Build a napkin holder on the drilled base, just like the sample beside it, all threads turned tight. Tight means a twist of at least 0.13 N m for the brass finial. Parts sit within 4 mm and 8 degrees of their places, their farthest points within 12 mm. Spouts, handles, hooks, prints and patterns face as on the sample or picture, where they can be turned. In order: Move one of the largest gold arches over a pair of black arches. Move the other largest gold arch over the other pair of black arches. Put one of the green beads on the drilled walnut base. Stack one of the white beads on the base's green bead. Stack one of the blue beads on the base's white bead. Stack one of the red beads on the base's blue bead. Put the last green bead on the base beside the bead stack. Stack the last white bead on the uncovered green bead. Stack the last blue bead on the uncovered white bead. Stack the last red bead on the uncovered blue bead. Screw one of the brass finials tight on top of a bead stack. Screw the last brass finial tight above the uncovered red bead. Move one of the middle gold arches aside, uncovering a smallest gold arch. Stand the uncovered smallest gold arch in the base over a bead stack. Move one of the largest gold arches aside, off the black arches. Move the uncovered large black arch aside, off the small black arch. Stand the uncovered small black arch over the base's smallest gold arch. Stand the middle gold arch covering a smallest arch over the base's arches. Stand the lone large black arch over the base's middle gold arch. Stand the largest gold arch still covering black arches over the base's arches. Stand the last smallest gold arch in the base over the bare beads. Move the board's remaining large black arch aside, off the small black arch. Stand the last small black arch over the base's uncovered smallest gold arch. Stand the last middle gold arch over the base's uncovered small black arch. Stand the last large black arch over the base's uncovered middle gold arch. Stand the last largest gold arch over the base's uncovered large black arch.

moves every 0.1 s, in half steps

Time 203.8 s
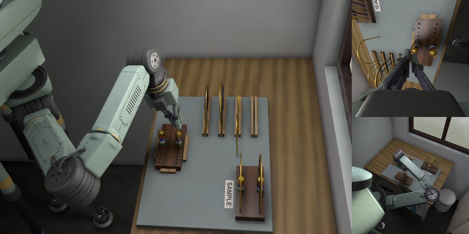C547 R476744470525597497404525512002e421702392

R492504498
R494504499
R498506498
R500506498
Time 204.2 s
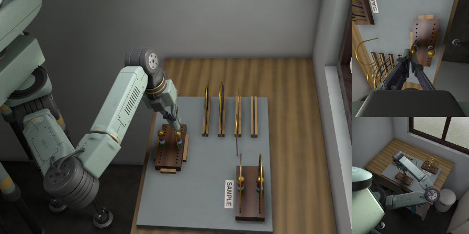C547 R475745470525597497404525513002e420702392

R500508500e502512498
R500510500
hold
hold
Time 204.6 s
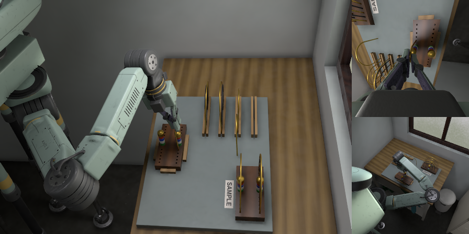C547 R475745470525597497404525513002e420704392

hold
R500502502
R500496502
R498490498500498500500
R495486495500494500500
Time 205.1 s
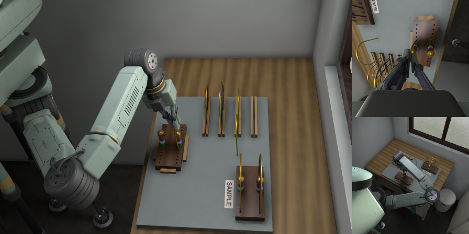C547 R474744469525597497404525512002e420703392

R494492497
hold
R500500500
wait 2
R504502501502504502500
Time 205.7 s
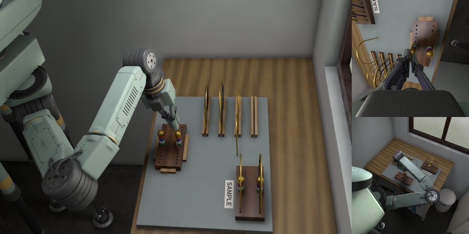C547 R474743469525597498404525511002e419703391

R506504501501506506500
R506506501
R504508503
R502508502
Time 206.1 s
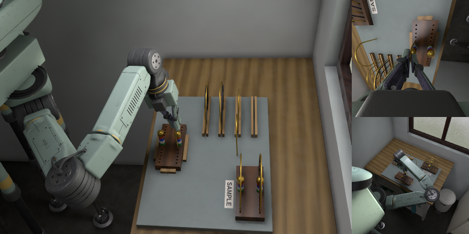C547 R475745469522598497403522514002e421703392

R502506500
R500506500
R500508500
hold
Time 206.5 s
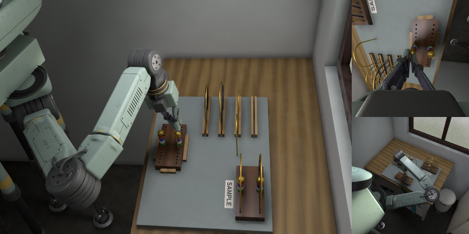C547 R475746470522598497403522513002e421703392

hold
hold
R500512500
R500518500
R500522500
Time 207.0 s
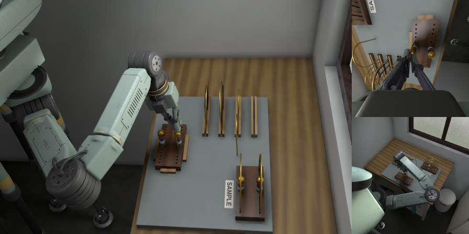C547 R475747470522597497403522513002e421704392

R500526500
R500528500
R500526498
R500520498
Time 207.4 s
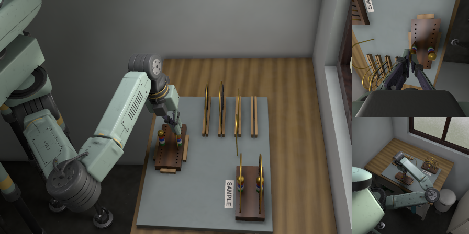C547 R475750470523597497404523513002e421705392

hold
hold
R500510500
R500502500500502502510
R500500498500502502508
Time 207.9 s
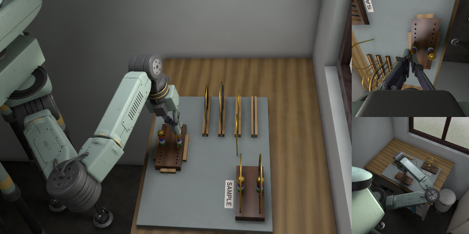C547 R475750470522597497404522514006e421705392

hold
R500500500
R500498502
R498484502
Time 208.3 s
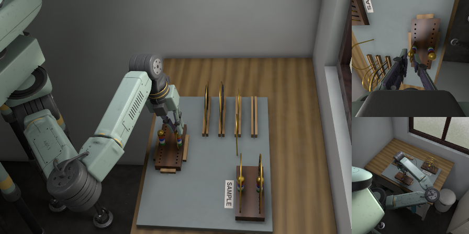C547 R475749470522598497403522514014e421705392

R498466508500500500510
R511448529500498500500
R527438552500498498500
R545438566
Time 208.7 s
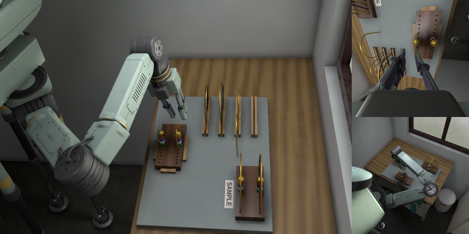C547 R479737478522597498404523513024e427698397

R557444574498498498500
R565462577
R569478578500498498500e567482576
R561492577501498496500e559492572
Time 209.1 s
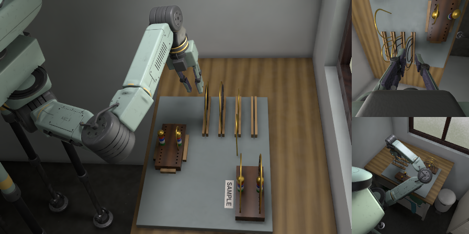C547 R493730494523597497403523512024e442690413

R546504568
R527514538
R512520512
R504514499
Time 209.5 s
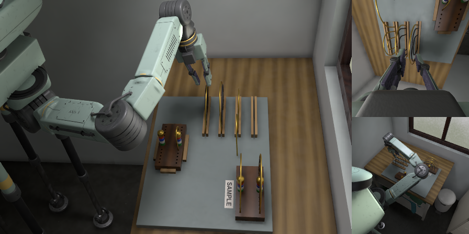C547 R498732502524597497404524512024e449690422

hold
hold
hold
R502512498
R504524499
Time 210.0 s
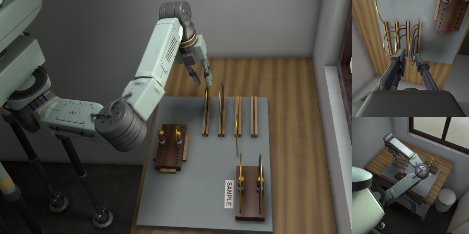C547 R498733501524597497404525512024e448691421

R504530501
R502524500
R500514500
hold
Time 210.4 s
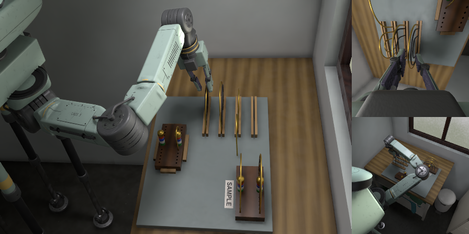C547 R498738501524597497404525512024e449693421

hold
R500500500500500500476
hold
hold
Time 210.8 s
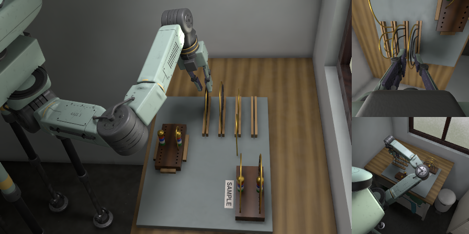C547 R498739501524597497404525512017e449693421

hold
hold
hold
hold
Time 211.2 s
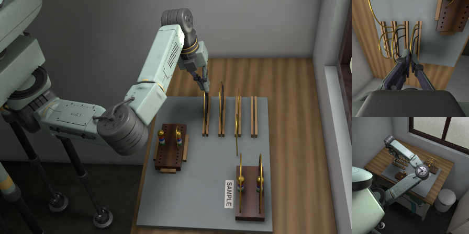C547 R498739501524597497404524512003e449693421

hold
hold
hold
R500496500
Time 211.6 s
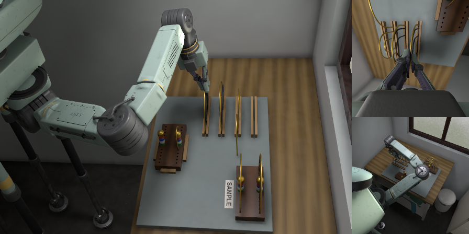C547 R498739501524597497404524512002e449693421

R500484500
R500468500
R496446501500498500500
R494426501498496500500
